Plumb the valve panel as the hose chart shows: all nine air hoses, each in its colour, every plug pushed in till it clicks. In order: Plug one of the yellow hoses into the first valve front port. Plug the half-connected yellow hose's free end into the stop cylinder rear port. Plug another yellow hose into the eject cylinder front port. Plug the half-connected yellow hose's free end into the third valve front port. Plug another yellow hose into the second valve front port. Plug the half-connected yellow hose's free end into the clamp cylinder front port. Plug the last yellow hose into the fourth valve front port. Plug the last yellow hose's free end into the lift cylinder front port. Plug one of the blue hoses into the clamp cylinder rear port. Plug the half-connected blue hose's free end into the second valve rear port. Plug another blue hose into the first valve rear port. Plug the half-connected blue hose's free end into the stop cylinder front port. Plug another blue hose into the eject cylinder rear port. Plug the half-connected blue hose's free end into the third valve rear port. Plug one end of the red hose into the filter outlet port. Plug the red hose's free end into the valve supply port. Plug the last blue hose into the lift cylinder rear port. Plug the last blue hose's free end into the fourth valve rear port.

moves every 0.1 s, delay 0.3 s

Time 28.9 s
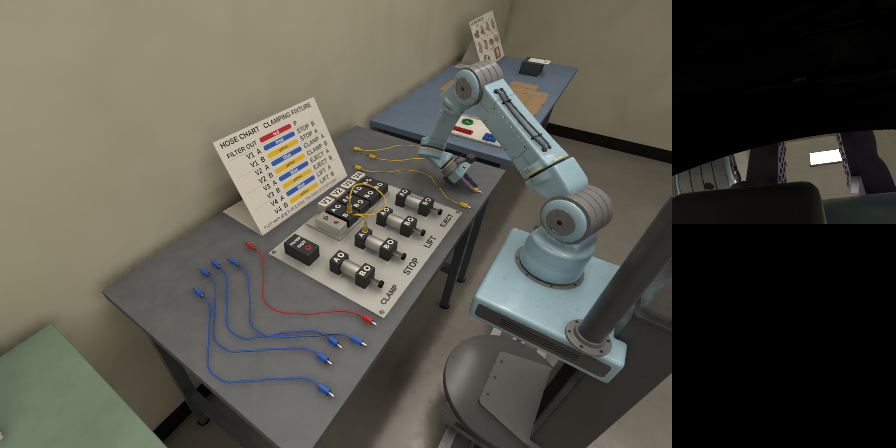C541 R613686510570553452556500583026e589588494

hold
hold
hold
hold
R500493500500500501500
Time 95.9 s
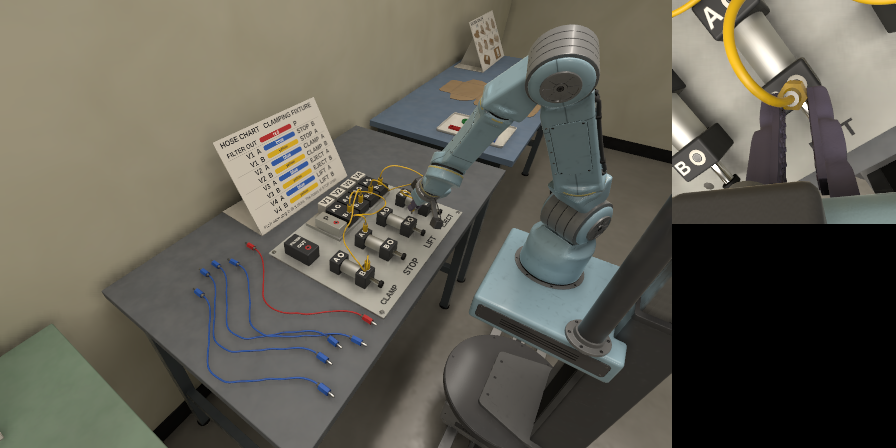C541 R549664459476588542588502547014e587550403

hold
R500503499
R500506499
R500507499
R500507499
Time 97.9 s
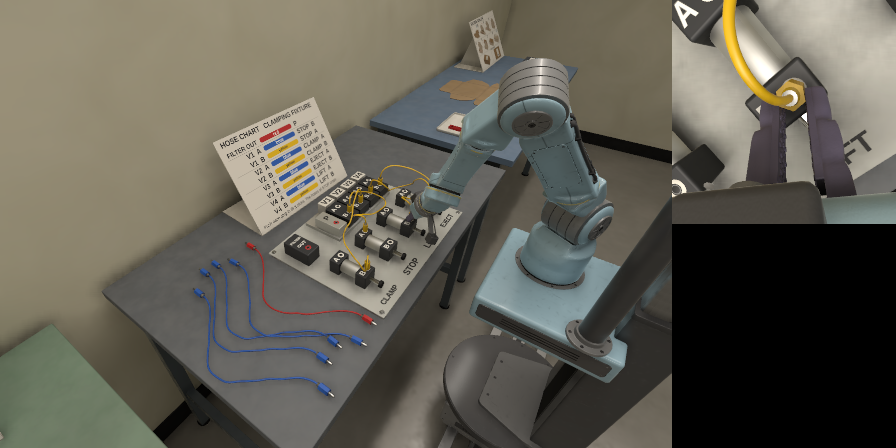C541 R549673458476584549591502541013e575560394

hold
hold
R499501499500500500513
hold
R499500499
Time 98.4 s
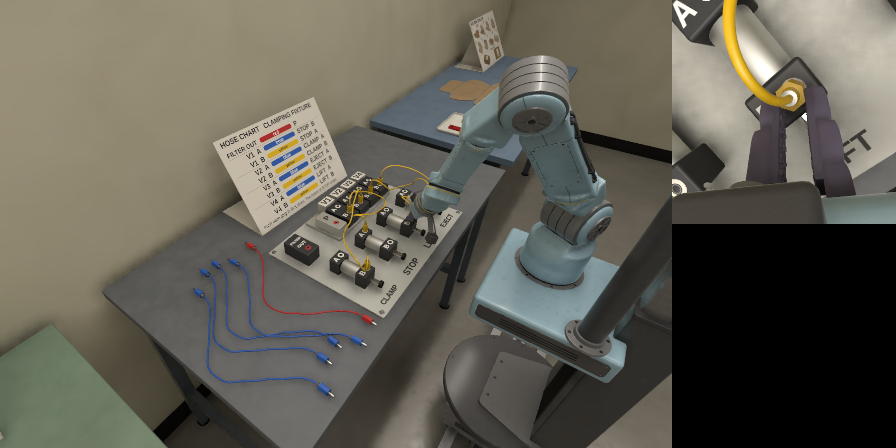C541 R549673458477585548591502541013e575559396

hold
hold
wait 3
R501494497
R502487493
R505477489
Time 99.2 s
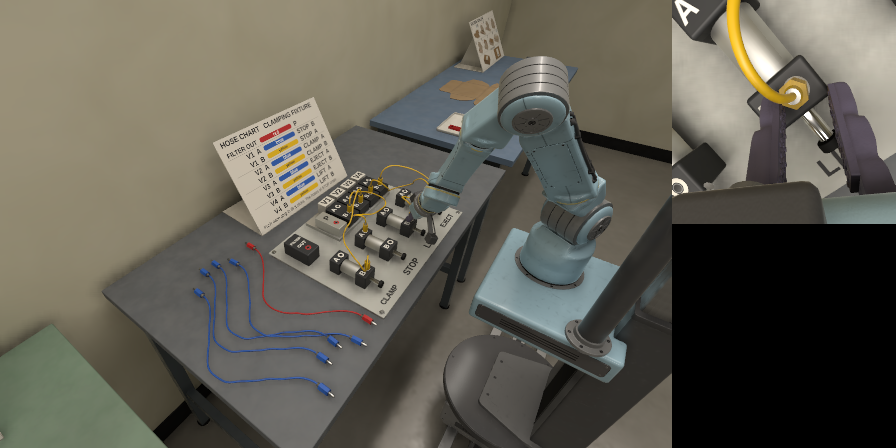C541 R548673458477585548591502541026e575559395

R506469486
R505461486499500499500
R501454488498499498500
R497452488495497497500e556473513
R492457482489494495500e550472538
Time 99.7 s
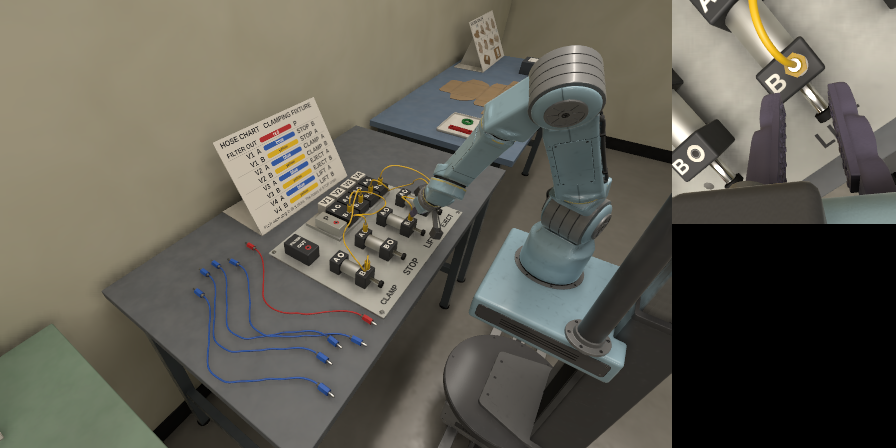C541 R550664453477585548591502541026e587553390

R485467477484493492500e532480544
R478480467480491489500e505493527
R474490460479490487500e483503510
R474495459478489485500e470508502
R478498464480490485500
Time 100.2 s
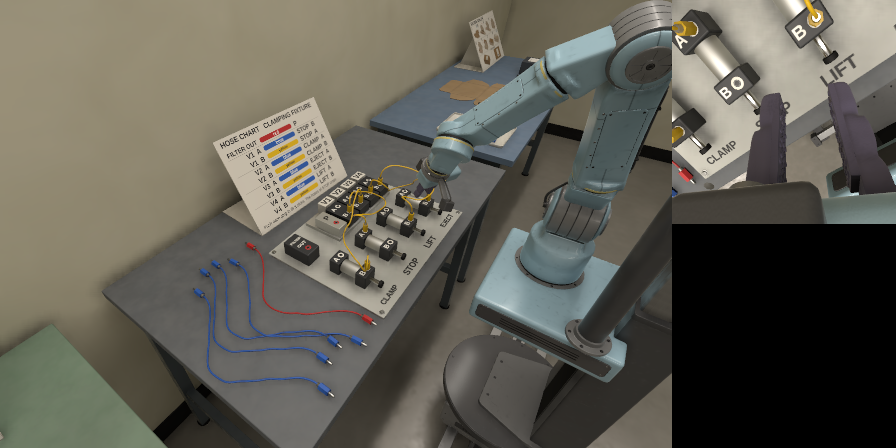C541 R547641444481593532588502548026e612540399

R485499475485493489500
R492500485490495493500
R497500494495498496500
hold
hold
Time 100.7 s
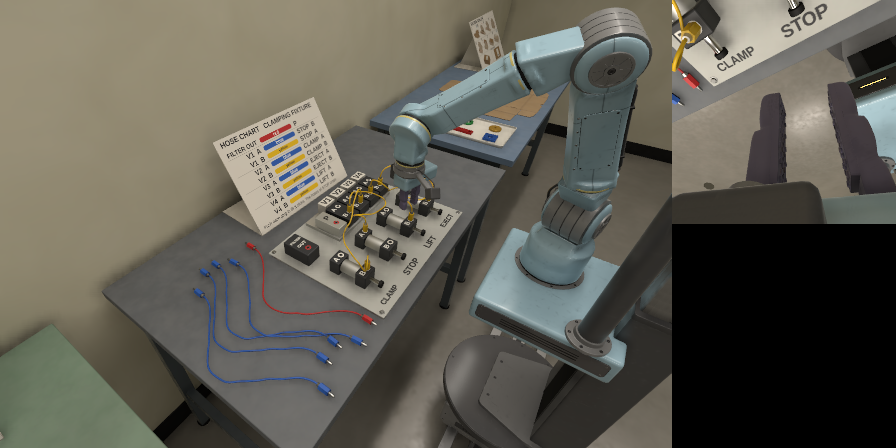C541 R536638425503600496579500562026e599544401

hold
B500502500
B500510500
B500523500
B500536500
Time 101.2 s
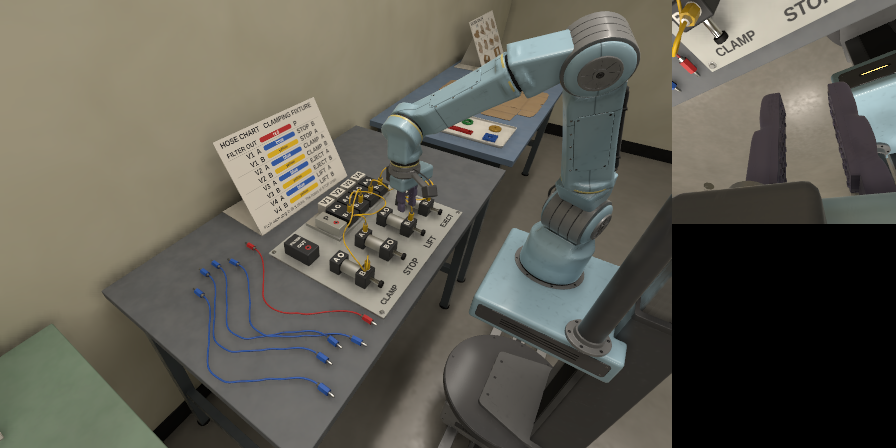C541 R535638423506599492578500563026e597545401

B500547500
B500554501
B500559501
B500558500
B500553500
